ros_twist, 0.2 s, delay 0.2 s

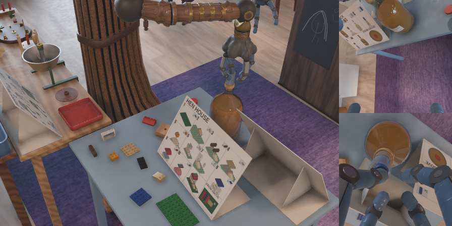R 763 -170 355, -1 0 -100, 85 -53 -1, 37, tips 0 -29 179, 28 0 179, 0 27 179, -28 -1 179. L 625 255 382, 27 -74 -61, -96 -26 -11, 195, tips 0 110 179, 110 0 179, 0 -110 179, -110 0 179. Base. Camera 1307 -1379 1257, -45 61 -65, 81 59 0

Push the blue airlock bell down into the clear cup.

right_twist: {linear: {x: -0.016, y: 0.008, z: 0.039}, angular: {x: 0.00, y: 0.00, z: 0.00}}
right_gripper: {position: 0.036}
right_thumb: {thumb_x: 0.000, thumb_y: 0.018, thumb_z: -0.007}
right_index: {index_x: 0.000, index_y: 0.000, index_z: 0.000}
right_middle: {middle_x: 0.000, middle_y: 0.000, middle_z: 0.000}
right_ring: {ring_x: 0.000, ring_y: 0.000, ring_z: 0.000}
left_twist: {linear: {x: 0.000, y: 0.000, z: 0.000}, angular: {x: 0.00, y: 0.00, z: 0.00}}
left_gripper: {position: 0.195}
left_thumb: {thumb_x: 0.000, thumb_y: 0.000, thumb_z: 0.000}
left_index: {index_x: 0.000, index_y: 0.000, index_z: 0.000}
left_middle: {middle_x: 0.000, middle_y: 0.000, middle_z: 0.000}
left_ring: {ring_x: 0.000, ring_y: 0.000, ring_z: 0.000}
cmd_vel: {linear: {x: 0.000, y: 0.000}, angular: {z: 0.00}}
